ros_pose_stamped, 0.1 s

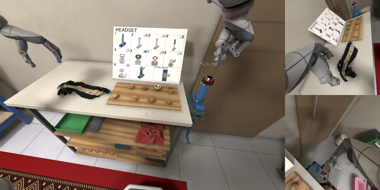R 564 -250 215, 0 17 -99, 20 -97 -16, 0, tips 18 45 134, 18 57 135, 7 49 68, -11 47 60. L 554 481 177, 0 0 -100, -64 77 0, 81, tips 11 -2 134, 25 -100 136, 7 -100 135, -11 -100 131. Base. Head 5 42. Camera 137 9 391, 74 6 -67, 9 -100 0
right_pose: {position: {x: 0.5642, y: -0.2503, z: 0.2150}, orientation: {x: -0.992, y: -0.098, z: -0.007, w: 0.083}}
right_gripper: {position: 0.0000}
right_thumb: {thumb_x: 0.0176, thumb_y: 0.0447, thumb_z: 0.1337}
right_index: {index_x: 0.0178, index_y: 0.0568, index_z: 0.1352}
right_middle: {middle_x: 0.0069, middle_y: 0.0486, middle_z: 0.0680}
right_ring: {ring_x: -0.0109, ring_y: 0.0467, ring_z: 0.0603}
left_pose: {position: {x: 0.5542, y: 0.4814, z: 0.1768}, orientation: {x: -0.341, y: 0.940, z: 0.001, w: 0.001}}
left_gripper: {position: 0.0814}
left_thumb: {thumb_x: 0.0107, thumb_y: -0.0025, thumb_z: 0.1336}
left_index: {index_x: 0.0249, index_y: -0.1000, index_z: 0.1356}
left_middle: {middle_x: 0.0068, middle_y: -0.1001, middle_z: 0.1354}
left_ring: {ring_x: -0.0115, ring_y: -0.1004, ring_z: 0.1312}
base: {forward: 0.0000, left: 0.0000, turn_left: 0.000}
head: {pan: 0.088, tilt: 0.732}

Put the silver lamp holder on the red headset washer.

right_pose: {position: {x: 0.5454, y: -0.2854, z: 0.2167}, orientation: {x: -0.996, y: -0.010, z: -0.001, w: 0.086}}
right_thumb: {thumb_x: 0.0206, thumb_y: 0.0728, thumb_z: 0.1207}
right_index: {index_x: 0.0240, index_y: 0.0287, index_z: 0.1201}
right_middle: {middle_x: 0.0069, middle_y: 0.0486, middle_z: 0.0678}
right_ring: {ring_x: -0.0109, ring_y: 0.0468, ring_z: 0.0604}
left_pose: {position: {x: 0.5543, y: 0.4814, z: 0.1768}, orientation: {x: -0.341, y: 0.940, z: 0.001, w: 0.001}}
left_gripper: {position: 0.0812}
left_thumb: {thumb_x: 0.0108, thumb_y: -0.0015, thumb_z: 0.1337}
left_index: {index_x: 0.0247, index_y: -0.0998, index_z: 0.1352}
left_middle: {middle_x: 0.0068, middle_y: -0.1003, middle_z: 0.1354}
left_ring: {ring_x: -0.0115, ring_y: -0.1005, ring_z: 0.1312}
